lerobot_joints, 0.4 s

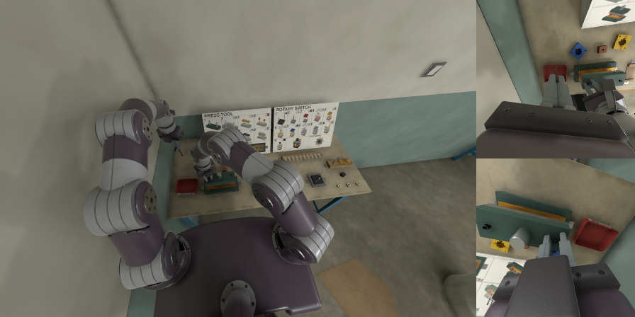R joints -37 47 31 66 1 36 -168, 431 96 128, -1 0 -100, -41 91 1, 19. L joints 4 30 32 62 0 55 159, 544 220 278, 1 0 -100, -31 -95 -1, 4. Torso joints 862. Camera 15 -8 887, 56 -8 -82, -14 -99 0
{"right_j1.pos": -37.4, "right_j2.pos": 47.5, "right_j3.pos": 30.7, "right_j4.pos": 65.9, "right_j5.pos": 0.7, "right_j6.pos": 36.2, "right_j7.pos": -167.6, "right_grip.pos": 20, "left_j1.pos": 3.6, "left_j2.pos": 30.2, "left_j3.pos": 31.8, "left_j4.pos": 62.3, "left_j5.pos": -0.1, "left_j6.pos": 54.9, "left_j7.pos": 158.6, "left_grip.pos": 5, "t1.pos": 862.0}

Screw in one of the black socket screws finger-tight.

{"right_j1.pos": -37.5, "right_j2.pos": 47.4, "right_j3.pos": 30.7, "right_j4.pos": 66.0, "right_j5.pos": 0.3, "right_j6.pos": 36.0, "right_j7.pos": -167.2, "right_grip.pos": 0, "left_j1.pos": 3.6, "left_j2.pos": 30.2, "left_j3.pos": 31.8, "left_j4.pos": 62.3, "left_j5.pos": -0.1, "left_j6.pos": 55.0, "left_j7.pos": 158.6, "left_grip.pos": 0, "t1.pos": 862.0}
